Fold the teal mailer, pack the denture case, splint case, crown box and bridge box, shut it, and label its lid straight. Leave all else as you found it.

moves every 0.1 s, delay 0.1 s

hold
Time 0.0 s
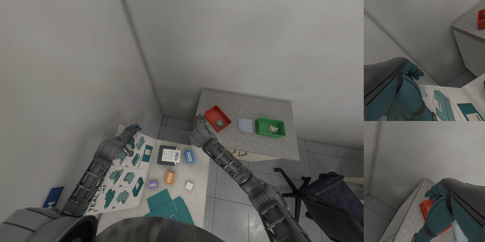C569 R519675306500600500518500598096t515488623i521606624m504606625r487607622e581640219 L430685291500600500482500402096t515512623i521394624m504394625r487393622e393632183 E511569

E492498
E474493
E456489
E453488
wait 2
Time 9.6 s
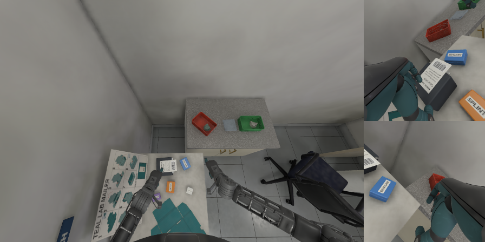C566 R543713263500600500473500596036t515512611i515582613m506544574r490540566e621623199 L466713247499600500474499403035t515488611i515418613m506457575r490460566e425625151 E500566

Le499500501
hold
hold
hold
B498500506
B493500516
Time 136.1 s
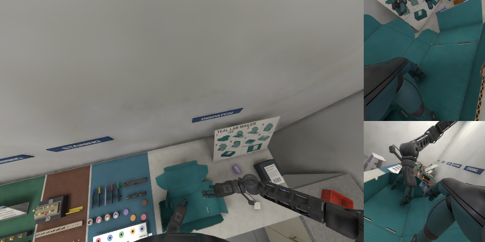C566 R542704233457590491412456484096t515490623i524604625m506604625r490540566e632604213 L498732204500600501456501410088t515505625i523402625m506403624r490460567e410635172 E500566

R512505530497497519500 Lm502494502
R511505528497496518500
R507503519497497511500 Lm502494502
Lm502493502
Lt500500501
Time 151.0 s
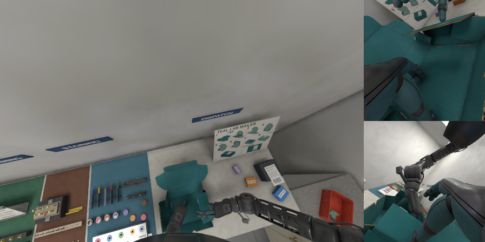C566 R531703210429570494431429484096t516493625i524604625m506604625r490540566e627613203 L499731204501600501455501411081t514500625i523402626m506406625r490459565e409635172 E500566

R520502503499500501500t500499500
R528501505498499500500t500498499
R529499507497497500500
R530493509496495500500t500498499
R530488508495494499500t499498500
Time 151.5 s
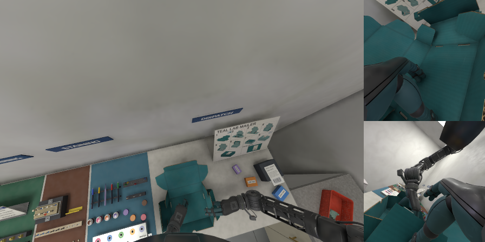C566 R540705210429569490432428485096t516491624i524604625m506604625r490540566e627612202 L497733201501600501455501411081t514500625i523402626m506406625r490459565e407637170 E500566

R520490505496496499500
hold
R499500499
hold
hold
hold
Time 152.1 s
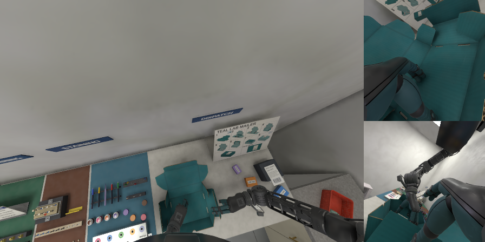C566 R549700214430569484432428485096t515489623i524604625m506604625r490540566e632606207 L499731204501600501455501411081t514500625i523402626m506406625r490459565e409635172 E500566

R503492497500507500500t500515501i500486501m501489500 L496498497500501501500
R505484495499515501500 L496486497499502501500
R507481492499519501500t500513500i500488500m500489500 L499470499
R505483493500520500500t500510500i500490500m500488500 L499459502t500495500i500505500m500506500r500501501e481489497
R503485492499520499500t499513500i500489500m500488500 L491457508500503498500t500489500i500511500m500511500
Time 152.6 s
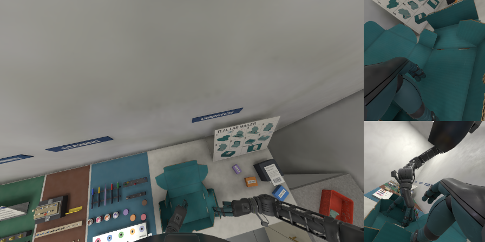C566 R549696211428569498431427499071t515505624i524590626m506592626r490540566e633601201 L496725201500600500454500411087t515504625i523402626m506402626r490459565e404635169 E500566

R502487491498519499500t500514500i500489500m500488500 L483459515500507495500t500489500m500511500
R500488492498519499500t500511500i500489500m500488500 L473464526501510491500t500490500i500510500m500512500
R499489491497519499500t500501500i500498500m500498500 L467468532502513489500t500490500i500510500m500510500
R498490490496519498500t501513498i499492499m500493498r500500498 L464471535503514487500i500503500m500504499r500500499
R498491491496518497500t500503500i500496500m500495500r500500501 L464474535503514487500t500499500i500502500m500504500r500499500
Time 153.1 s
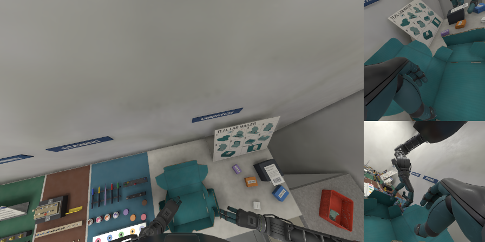C566 R550689207432571519434430525043t515518625i524576626m506577626r490540566e636593196 L485706212512599500441508420054t515488625i523419626m506419626r490460566e383626177 E500566

R497492490495518496500m500495500r500500501 L465478534504514487500i500501500m500501500
R496494490495517495500t500504500i500496500m500497500r500500501 L467481533504514487500t501487498i500509499m500508499r500500499
R496497491495514495500t500499500i500499500m500499500 L473487526504512489500t500497500i500503500m500501500r500500501
R497498494497511496500 L480492520504509492500t501487498i500507499m500506499r500500499
R497498495497509497500i500502500 L487495514503507493500t500505500i500498500m500497500r500500501
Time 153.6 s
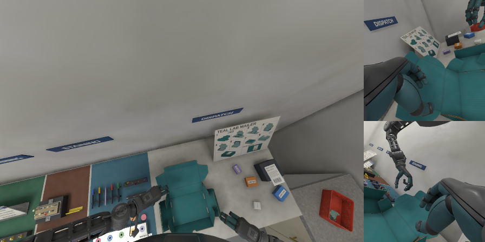C566 R551685205445578530439438549030t515525624i523570625m506571625r490540566e638587194 L471694230533594502428527437042t515481624i523424626m506424625r490460566e366605193 E500566

R497499494497508497500 L487495514503507494500i500498500
R495499493497509496500 L482496517503508493500e511501462
R494500492497511495500 L477497520505509492500e515505463
R493500490496513494500 L473497523506510491500e515509474
R490502490496515493500 L471497529509510489500e513514489
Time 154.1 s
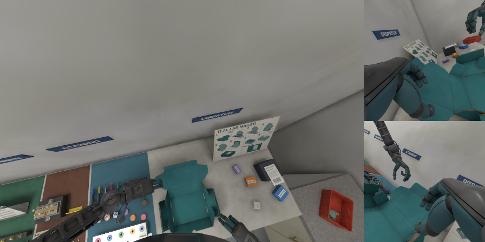C566 R549684202456583535445445562034t515523624i523571625m506571625r490540566e637588190 L463691238545589502423540450048t515484624i523422625m506422625r490460566e369603180 E500566

R489504488496516492500 L469500531511511488500e513520498
R487506486496517492500 L469504530513510488500
R486507485497517491500e482520472 L470507530514509489500
R484510485499517491500e478524471 L471512529515508490500
R482512484500517491500 L474513525514507492500
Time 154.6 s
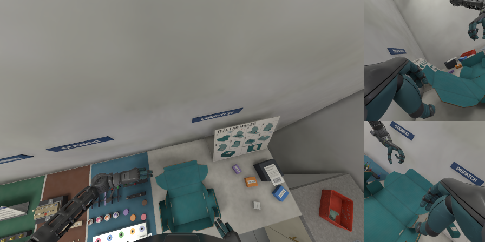C566 R544687195480590539458456580034t515523624i523572625m506571625r490540566e631594178 L448692253563577511427563474048t515485624i523422625m506422625r490460566e376613179 E500566

R481515483501517491500 L485508514509504495500
R480517481502517491500 L495503504
R478520481503516491500 L500501500
R478520483503514492500
R486512490502509495500
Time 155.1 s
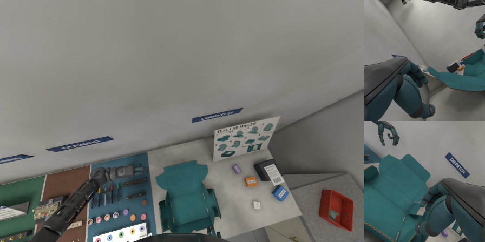C566 R535696186506590544477458588034t515523624i523572625m506571625r490540566e612607159 L442695259568572516430570485048t515485624i523422625m506422625r490460566e380621185 E500566

R495504496
hold
R501500500
hold
hold
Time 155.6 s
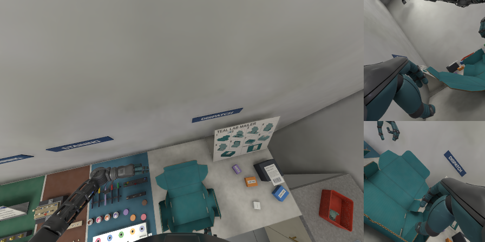C566 R533698184511589545481458589034t515523624i523572625m506571625r490540566e604611154 L442695259568572516430570485048t515485624i523422625m506422625r490460566e380621185 E500566

R501500500 L501500500
hold
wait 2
R500501500 L500501500
R500507500e501508502 L500507500e500507500
R500515500e501517502 L500515500e500515499
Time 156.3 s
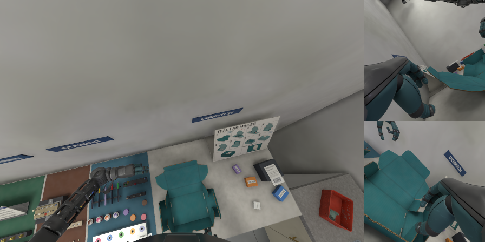C566 R533698184511589545480458589034t515523624i523572625m506571625r490540566e604610154 L443695259568572516430569485048t515485624i523422625m506422625r490460566e380621185 E500566

R500521501e501522501 L500521500e500522499
R500521500e501522500 L500521500e500522499
R500517500e501518500 L500517500e499518500
R500509500 L500509500
hold
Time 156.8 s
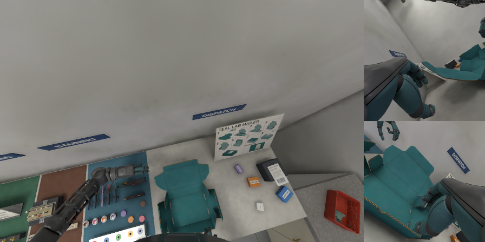C566 R537700184511589545480458589034t515523624i523572625m506571625r490540566e609613153 L447697258568572516430570485048t515485624i523422625m506422625r490460566e384623183 E500566

hold
hold
hold
R501515498502499500500t500503500i500497500m500497500
R502528497504499500500t500507499i500496499m500497499r500500499
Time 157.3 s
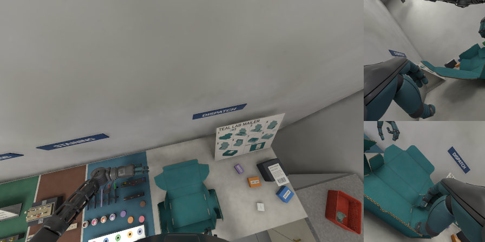C566 R537699183511589545480458588033t515523624i523571625m506571625r490540566e609612153 L447696258568572516430570485048t515485624i523422625m506422625r490460566e384622183 E500566

R502531500t500504500i500495500m500496500r499500500
R500525504502499500500t500504500i500495500m500495500r500500501
R499521507r500500501
R498518508500500500500t501511497i499495498m500495498r500500499
R498511505t500501500i500499500m500499500r500500499
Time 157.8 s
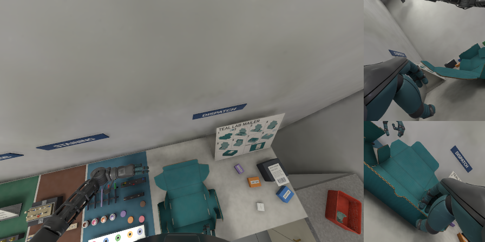C566 R537713185510586549479454586020t515529624i523565625m506564625r490540566e602619155 L447696258568572516430569485048t515485624i523422625m506422625r490460566e384622183 E500566

R500505502t500508498i500495499m500496499r500500498
Rt501515495i499492498m499492497r500500497
Rt500501500i501500500m500499500r500500501
Rt501508498i500497499m500496499r500500499
Rt502516493i499492497m500492497r500501498
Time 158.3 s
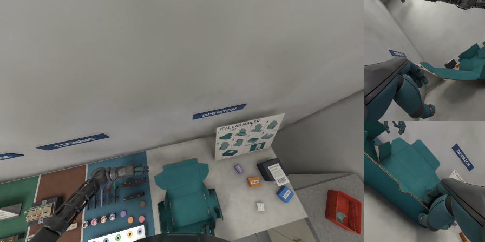C566 R537715186510587549479454586004t516540621i523559624m506559623r490540565e601620155 L447696258568572516430569485048t515485624i523422625m506422625r490460566e384622183 E500566

Rt503527486i498485494m499486493r500500497
Rt503523488r500500497
Rt503523488i498487495m499487494r500500497
hold
Rt503524488i497486495m500486494r500501497
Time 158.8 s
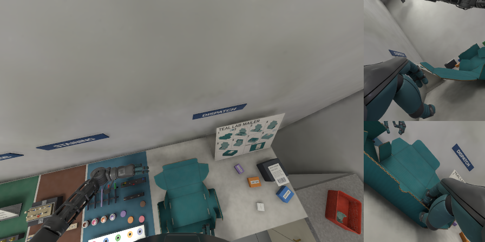C566 R537715186510587549479454586000t516544621i524556623m505556623r490541560e601620155 L447696258568572516430569485048t515485624i523422625m506422625r490460566e384622183 E500566

Rt503525487m500486493r500501497
hold
Rt503526486i497485494m498485493r500501498
hold
hold
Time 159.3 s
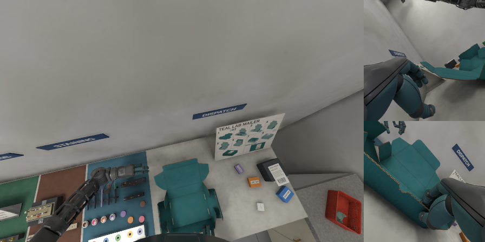C566 R537715186510587549479454586000t516544621i524556624m503556624r490542556e601620155 L447696258568572516430569485048t515485624i523422625m506422625r490460566e384622183 E500566

hold
hold
hold
R499499511499500500500
R498499523498500500500
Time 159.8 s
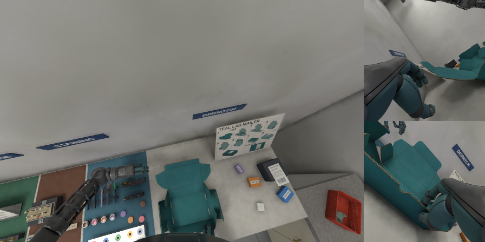C566 R537715186510587549479454586000t515543622i524555624m501554624r490543556e601620155 L447696258568572516430569485048t515485624i523422625m506422625r490460566e384622183 E500566

R499499537498500500500m504486492r500501500e510503510
R499500543498501500500e510505512
R499500547498501500500e508505513
R499500548498500500500e506505512
R499499548498500500500t503527485i496485493e505506512
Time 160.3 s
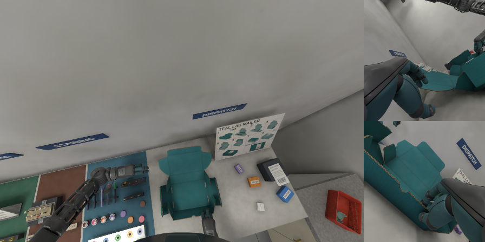C566 R536714206511588545480457588000t516543622i524555624m501554623r490543556e605621160 L447695258568572516430569485048t515485624i523422625m506422625r490460566e384621183 E500566

R499499547
R497499540499500500500
R495500533
R491500525
R488500521
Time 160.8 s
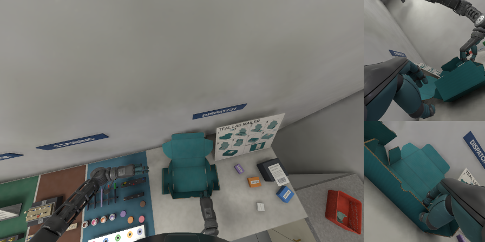C566 R535714226511589544479459589000t515543622i522556624m501553623r490543556e605625165 L447696258568572516430570485048t515485624i523422625m506422625r490460566e384622183 E500566

R486500518
R486500517
R485500516t502527485i498484492m503487492
R486500515
R491500509m501488493
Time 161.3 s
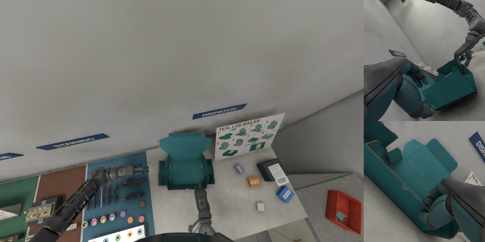C566 R528714235511589544479459589000t516543622i521556624m507553623r490543556e600629167 L447696258568572516430569485048t515485624i523422625m506422625r490460566e384622183 E500566

R497500504500500500500t500527485i499485493m497493497
Rm498492496
Rm501488494
R499500501 L501504501
R499500508500497500500i498483492m498490494 L503522504
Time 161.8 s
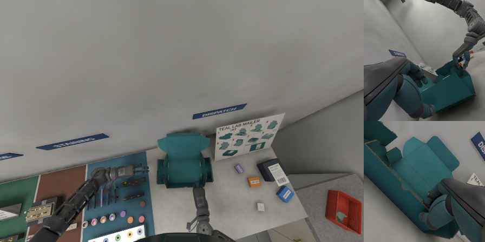C566 R526714237511589544480459589000t516543621i522556624m508554624r490543556e598631167 L447696258568572516430569485048t515485624i523422625m506422625r490460566e384622183 E500566

R499500516500493500500e508502513 L505538507499500500500
R500500522500492500500e511503516 L505530507
R498500523500492500500t501526486i500484493m499489494 L502512504
R496500521500492500500
R496500521500492500500m500488493
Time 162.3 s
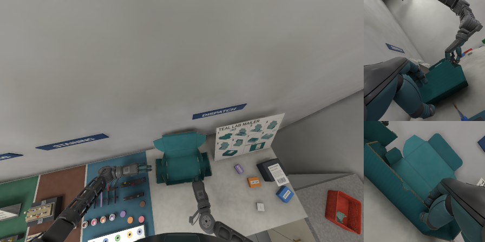C566 R525714245507589545470459586000t515544621i520556624m505554623r490543556e601632172 L448707260568572515430570484048t515485624i523422625m506422625r490460566e390629189 E500566

R496500522500494500500
R495500520500496501500
R495500513
R498501505500499500500 L500500500
hold
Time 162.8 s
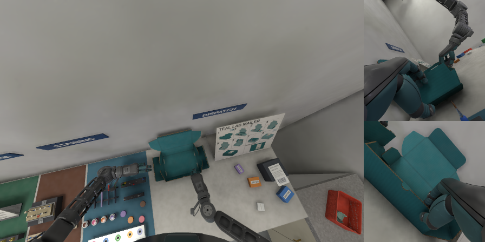C566 R523714254503589545463459584000t515544621i520556624m506555624r490543556e602634178 L448707260568572515430569484048t515485624i523422625m506422625r490460566e390629189 E500566

R500500500
hold
L501500500
L509501500500499499500
L518503499501498498500
L524503500501498497500
